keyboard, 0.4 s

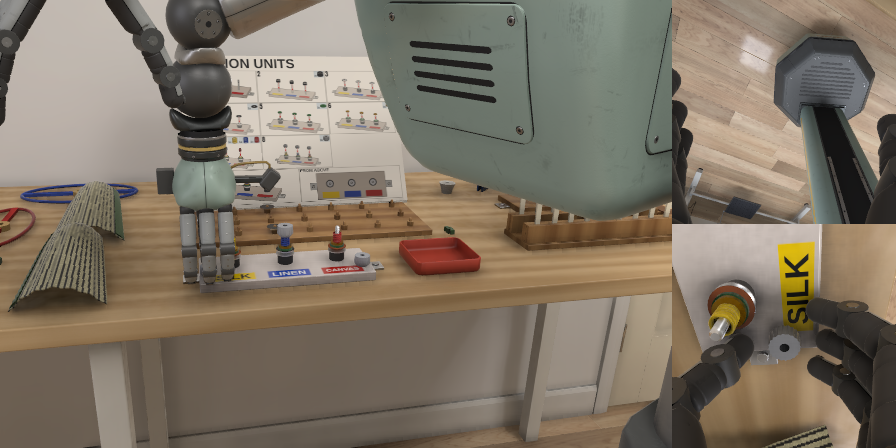R -162 325 739, 0 100 0, 23 0 -97, 42, tips 0 -30 144, 23 23 146, 0 29 146, -23 23 146. L -209 74 514, 0 100 0, 81 0 59, 126, tips 0 76 145, 23 -74 147, 0 -74 147, -23 -74 147. Base. Camera 356, 1 34 94, 100 -2 0

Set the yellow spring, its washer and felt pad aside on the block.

R> r43 x7 thumb 0 5 0 index 0 -1 -1 middle 0 -3 0 ring 0 -1 -1
